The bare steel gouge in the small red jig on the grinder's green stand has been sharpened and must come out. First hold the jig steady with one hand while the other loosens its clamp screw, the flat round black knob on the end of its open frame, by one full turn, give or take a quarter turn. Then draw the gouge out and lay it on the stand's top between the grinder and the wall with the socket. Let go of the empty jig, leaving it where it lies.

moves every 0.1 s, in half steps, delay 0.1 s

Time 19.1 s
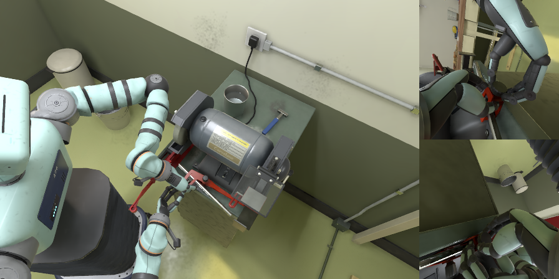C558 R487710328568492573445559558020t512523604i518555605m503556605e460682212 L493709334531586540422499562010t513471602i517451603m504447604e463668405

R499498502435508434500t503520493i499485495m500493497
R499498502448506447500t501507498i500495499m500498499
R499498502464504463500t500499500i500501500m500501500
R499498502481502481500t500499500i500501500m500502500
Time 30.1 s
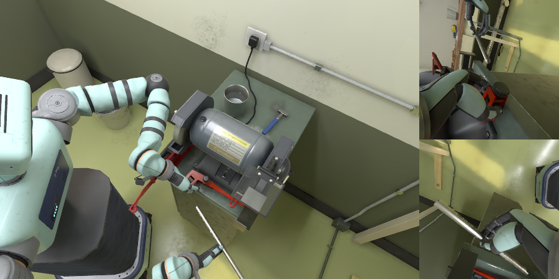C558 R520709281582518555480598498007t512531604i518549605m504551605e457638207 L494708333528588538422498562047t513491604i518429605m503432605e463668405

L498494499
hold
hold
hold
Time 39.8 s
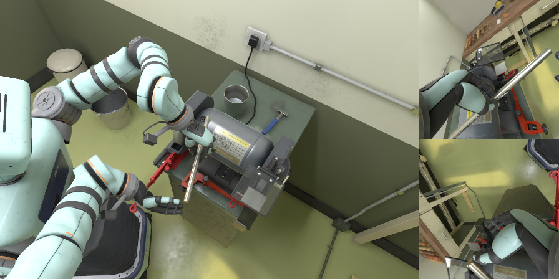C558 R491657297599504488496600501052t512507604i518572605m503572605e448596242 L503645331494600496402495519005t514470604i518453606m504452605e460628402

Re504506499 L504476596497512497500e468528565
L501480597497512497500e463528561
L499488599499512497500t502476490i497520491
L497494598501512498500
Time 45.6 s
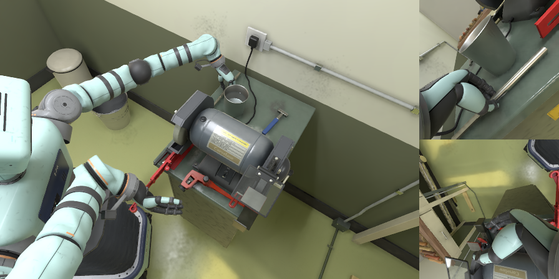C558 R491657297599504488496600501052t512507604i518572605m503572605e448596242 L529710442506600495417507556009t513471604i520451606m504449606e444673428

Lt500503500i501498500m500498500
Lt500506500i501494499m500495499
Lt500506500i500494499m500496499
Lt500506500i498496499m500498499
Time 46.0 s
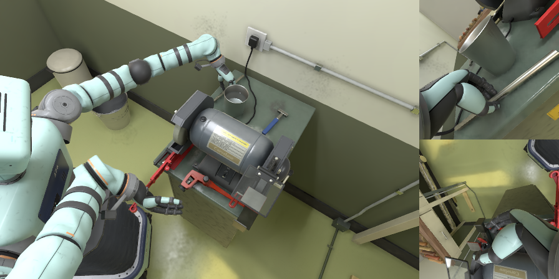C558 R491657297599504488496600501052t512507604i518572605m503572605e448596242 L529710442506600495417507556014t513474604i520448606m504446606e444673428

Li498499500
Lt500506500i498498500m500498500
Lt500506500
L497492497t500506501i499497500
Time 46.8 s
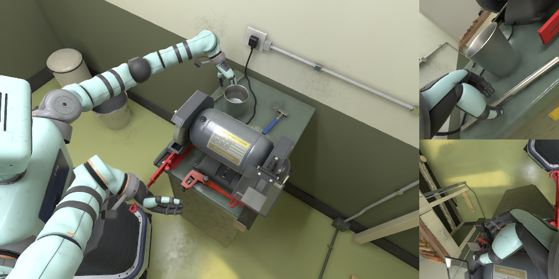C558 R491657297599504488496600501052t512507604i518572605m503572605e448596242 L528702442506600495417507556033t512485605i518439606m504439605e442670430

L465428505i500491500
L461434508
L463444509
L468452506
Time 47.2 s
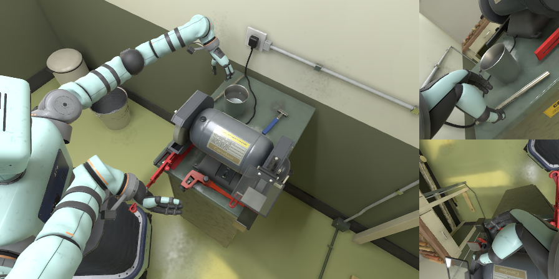C558 R491657297599504488496600501052t512507604i518572605m503572605e448596242 L521688445506600495417507556048t512491605i518431606m504430605e436665435

L473462504
L480470502
L487480500
hold
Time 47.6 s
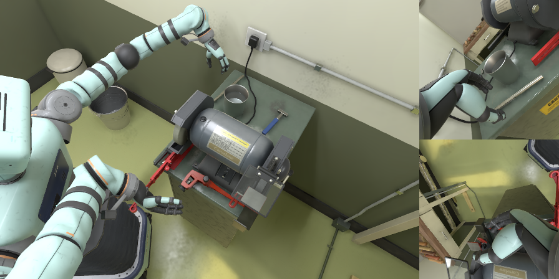C558 R491657297599504488496600501052t512507604i518572605m503572605e448596242 L517682446506600495417508556048t512491605i518431606m504430605e433663437

hold
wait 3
L498496499
hold
hold
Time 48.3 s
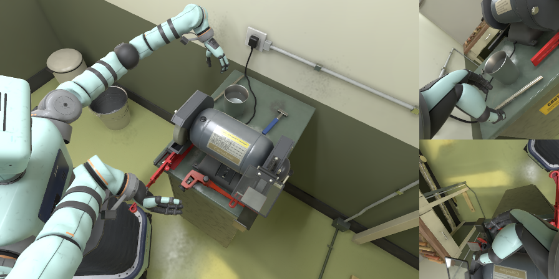C558 R491657297599504488496600501052t512507604i518572605m503572605e448596242 L517682446506600495417507556048t512491605i518431606m504430605e433663437

hold
hold
hold
hold
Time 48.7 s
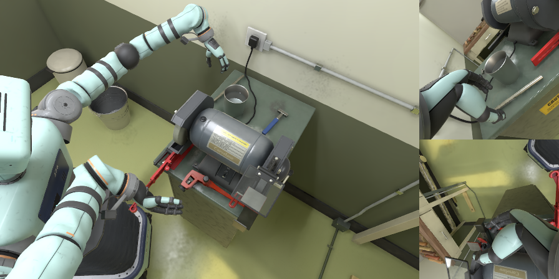C558 R491657297599504488496600501052t512507604i518572605m503572605e448596242 L517682446506600495417507556048t512491605i518431606m504430605e433663437

hold
hold
hold
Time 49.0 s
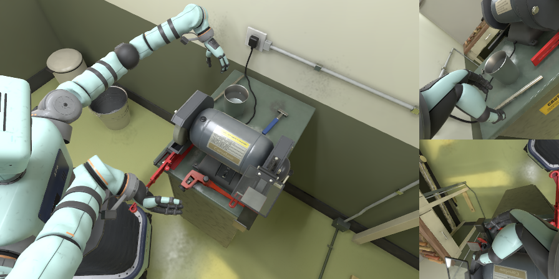C558 R491657297599504488496600501052t512507604i518572605m503572605e448596242 L517682446506600495417507556048t512491605i518431606m504430605e433663437

hold
hold
hold
hold
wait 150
done
